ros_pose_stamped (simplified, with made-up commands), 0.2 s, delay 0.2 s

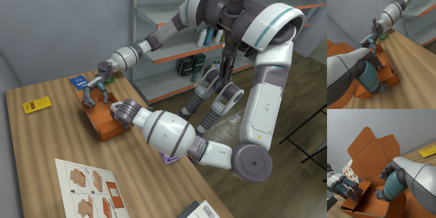R 657 -195 853, 2 94 -33, 99 3 17, 46, tips 23 27 153, 30 91 154, 7 95 154. L 607 -23 851, 0 -7 -100, -6 100 -7, 63, tips 21 -18 153, 29 -99 155, 6 -104 154. Base. Camera 804 499 1562, -45 -51 -73, -83 54 14
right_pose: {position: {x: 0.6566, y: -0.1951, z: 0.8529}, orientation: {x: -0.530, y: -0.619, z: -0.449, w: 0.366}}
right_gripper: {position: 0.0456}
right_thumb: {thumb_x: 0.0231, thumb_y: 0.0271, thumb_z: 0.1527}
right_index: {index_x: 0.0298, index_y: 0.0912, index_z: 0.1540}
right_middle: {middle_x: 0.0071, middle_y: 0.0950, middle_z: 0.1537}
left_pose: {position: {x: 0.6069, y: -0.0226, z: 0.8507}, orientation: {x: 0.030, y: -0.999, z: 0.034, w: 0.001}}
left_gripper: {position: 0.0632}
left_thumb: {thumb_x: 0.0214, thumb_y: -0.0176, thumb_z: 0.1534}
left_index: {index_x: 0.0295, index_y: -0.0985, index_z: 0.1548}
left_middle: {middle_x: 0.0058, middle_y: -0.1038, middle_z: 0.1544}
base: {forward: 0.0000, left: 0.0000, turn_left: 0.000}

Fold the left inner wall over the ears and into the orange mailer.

right_pose: {position: {x: 0.6555, y: -0.1905, z: 0.8466}, orientation: {x: -0.530, y: -0.616, z: -0.451, w: 0.370}}
right_gripper: {position: 0.0461}
right_thumb: {thumb_x: 0.0212, thumb_y: 0.0254, thumb_z: 0.1527}
right_index: {index_x: 0.0298, index_y: 0.0914, index_z: 0.1538}
right_middle: {middle_x: 0.0063, middle_y: 0.0942, middle_z: 0.1536}
left_pose: {position: {x: 0.6072, y: -0.0170, z: 0.8450}, orientation: {x: 0.032, y: -1.000, z: 0.000, w: 0.003}}
left_gripper: {position: 0.0550}
left_thumb: {thumb_x: 0.0214, thumb_y: -0.0216, thumb_z: 0.1534}
left_index: {index_x: 0.0294, index_y: -0.0907, index_z: 0.1549}
left_middle: {middle_x: 0.0060, middle_y: -0.1034, middle_z: 0.1543}
base: {forward: 0.0001, left: -0.0002, turn_left: 0.000}
